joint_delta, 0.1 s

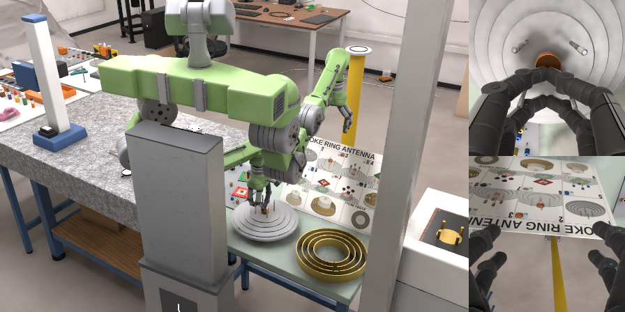R joints 2 26 84 6 112 158 20, 587 -212 346, 0 0 -100, 0 100 0, 100, tips 18 -58 146, 18 58 147, -18 58 147, -18 -58 147. L joints -43 -33 67 72 49 -133 86, 325 -38 92, 1 -2 -100, -99 11 -1, 0, tips 18 4 145, 18 -5 145, -18 -4 146, -18 5 146. Torso joints 827. Base. Camera -971 -641 1139, 76 41 -50, 47 -88 -2

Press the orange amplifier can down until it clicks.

R501507494498501500499501t500500501i500500500m500500500r500500500 L497510483489488511496500t500466474i500547458m500548456r500452455 T499 B500500500
